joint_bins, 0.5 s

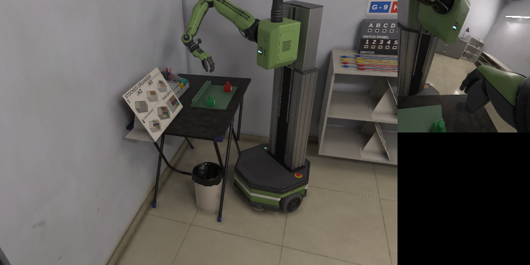R joints -37 133 112 59 59, 350 -229 953, -18 18 -97, -22 95 22, 31, tips 15 24 125, 23 70 125, 7 70 125, -10 40 65. Torso joints 610. Base. Camera 1131 1383 1628, -33 -78 -53, -90 42 -6

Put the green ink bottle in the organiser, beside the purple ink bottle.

126 128 128 126 126 84 128 128 128 128 128 128 128 128 128 128 128 128 91 128 128 128
